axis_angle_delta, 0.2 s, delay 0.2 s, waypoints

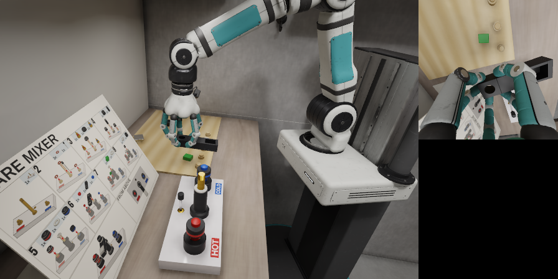R 537 -6 135, 1 -1 -100, -8 100 -1, 39, tips 0 -22 146, 31 -14 145, 16 30 144, -13 21 146, -20 -6 145. Base. Camera 577 654 501, -17 -86 -48, -99 15 7

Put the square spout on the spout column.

position: -2.1 10.5 3.9; rotation: 0.16 0.40 0.90 1.6; gripper: 2.4; thumb: -0.1 1.4 -0.7; index: -0.5 1.7 -0.4; middle: 0.4 -1.7 -0.4; ring: 0.2 -2.4 -1.1; little: 1.6 0.4 -0.8
base: 0.0 0.0 0.0
